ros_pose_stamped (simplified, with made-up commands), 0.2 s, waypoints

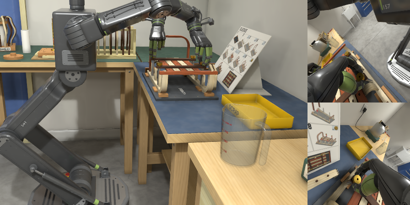R 572 -104 974, 0 0 -100, 29 -96 0, 20, tips 15 29 124, 24 64 126, 6 63 125, -10 43 55, -22 42 51. L 372 62 975, 1 0 -100, 21 98 0, 20, tips 16 -30 124, 24 -64 125, 7 -65 126, -10 -43 55, -22 -42 51. Base. Camera 121 -1477 1264, 16 93 -33, 99 -16 4
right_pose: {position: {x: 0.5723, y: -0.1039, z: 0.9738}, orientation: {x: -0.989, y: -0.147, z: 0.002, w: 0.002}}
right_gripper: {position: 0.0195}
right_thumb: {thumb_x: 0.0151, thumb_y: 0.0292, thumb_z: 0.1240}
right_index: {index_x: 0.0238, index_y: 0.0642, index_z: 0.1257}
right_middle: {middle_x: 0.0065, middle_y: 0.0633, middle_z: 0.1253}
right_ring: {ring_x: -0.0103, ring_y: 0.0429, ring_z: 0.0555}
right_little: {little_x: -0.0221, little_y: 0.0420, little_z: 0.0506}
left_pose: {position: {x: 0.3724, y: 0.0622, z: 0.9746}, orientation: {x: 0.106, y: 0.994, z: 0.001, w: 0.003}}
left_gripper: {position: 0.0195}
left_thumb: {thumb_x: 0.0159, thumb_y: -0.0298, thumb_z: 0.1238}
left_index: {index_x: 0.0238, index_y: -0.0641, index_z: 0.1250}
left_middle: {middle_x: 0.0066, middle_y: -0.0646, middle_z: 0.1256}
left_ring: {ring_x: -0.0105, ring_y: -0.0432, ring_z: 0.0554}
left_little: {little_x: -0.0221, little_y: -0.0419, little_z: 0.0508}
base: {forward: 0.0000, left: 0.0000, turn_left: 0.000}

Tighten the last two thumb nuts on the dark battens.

right_pose: {position: {x: 0.5730, y: -0.1025, z: 0.9735}, orientation: {x: -1.000, y: -0.017, z: 0.003, w: 0.001}}
right_gripper: {position: 0.0059}
right_thumb: {thumb_x: 0.0179, thumb_y: 0.0425, thumb_z: 0.1202}
right_index: {index_x: 0.0231, index_y: 0.0567, index_z: 0.1235}
right_middle: {middle_x: 0.0061, middle_y: 0.0576, middle_z: 0.1227}
right_ring: {ring_x: -0.0106, ring_y: 0.0424, ring_z: 0.0558}
right_little: {little_x: -0.0216, little_y: 0.0420, little_z: 0.0505}
left_pose: {position: {x: 0.3719, y: 0.0617, z: 0.9748}, orientation: {x: 0.239, y: 0.971, z: -0.002, w: -0.002}}
left_gripper: {position: 0.0045}
left_thumb: {thumb_x: 0.0149, thumb_y: -0.0426, thumb_z: 0.1199}
left_index: {index_x: 0.0228, index_y: -0.0580, index_z: 0.1233}
left_middle: {middle_x: 0.0063, middle_y: -0.0564, middle_z: 0.1227}
left_ring: {ring_x: -0.0107, ring_y: -0.0435, ring_z: 0.0552}
left_little: {little_x: -0.0215, little_y: -0.0413, little_z: 0.0515}
base: {forward: -0.0002, left: 0.0001, turn_left: 0.000}
